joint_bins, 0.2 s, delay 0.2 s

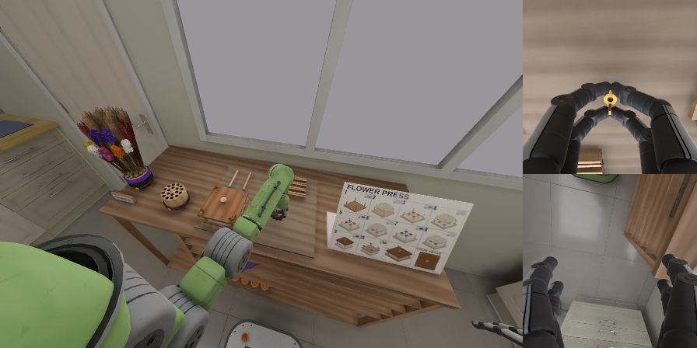R joints 66 -26 93 48 116 153 36, 236 -553 153, 0 0 -100, 98 22 0, 126, tips 18 -74 147, 18 74 147, -18 74 147, -18 -74 147. L joints -15 7 63 29 43 -123 -37, 561 64 61, 0 0 -100, 9 100 0, 0, tips 18 7 145, 18 -6 145, -18 -6 146, -18 7 145. Torso joints 767. Base. Camera 112 19 757, 69 18 -70, 25 -97 0

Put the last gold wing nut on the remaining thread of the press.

128 128 128 128 128 128 128 255 128 128 128 128 128 128 128 128 128 128 128 128 144 141 126 117 129 126 144 0 128 128 128 128 128 128 128 128 128 128 128 128 128 128 128 128
